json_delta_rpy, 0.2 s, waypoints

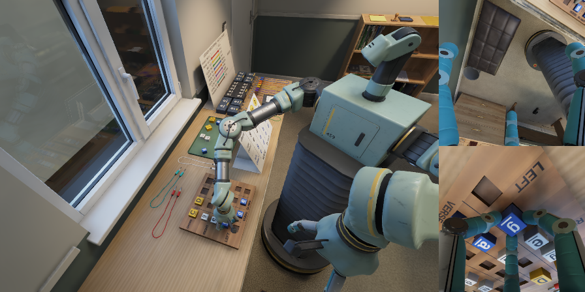R 556 -154 852, -2 -2 -100, 76 -66 0, 32, tips 0 -24 146, 21 12 147, -21 12 147. L 560 210 1352, 0 0 -100, 0 -100 0, 142, tips 0 82 147, 71 -41 147, -71 -41 147. Base. Camera 776 196 1820, -37 -58 -73, -81 59 -6

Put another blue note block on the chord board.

{"right": {"position": {"x": 0.3, "y": 0.1, "z": -7.4}, "grip": 0.12, "thumb": {"thumb_x": 0.0, "thumb_y": 3.9, "thumb_z": -1.5}, "index": {"index_x": -5.3, "index_y": -2.2, "index_z": -1.6}, "middle": {"middle_x": 5.9, "middle_y": -3.5, "middle_z": -2.2}}, "left": {"position": {"x": 0.3, "y": -0.1, "z": -0.1}}, "base": {"forward": 0.1, "left": 0.2, "turn_left": 0.1}}
